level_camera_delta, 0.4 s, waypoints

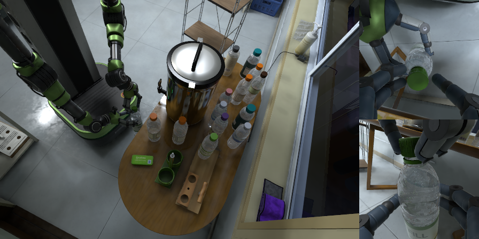R -166 1086 577, 98 18 11, 17 -35 -92, 50, tips 0 -33 145, 12 34 146, -12 34 147. L -166 1013 605, 10 93 -35, 59 23 77, 38, tips 0 29 146, 12 -27 146, -12 -27 146. Base. Camera 1435, 8 88 47, 100 -9 0

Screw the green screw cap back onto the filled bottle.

R500499501500500500486t500517496i500487497m500487497 L499500500491401537501t500500500i500501500m500500499 B500500500
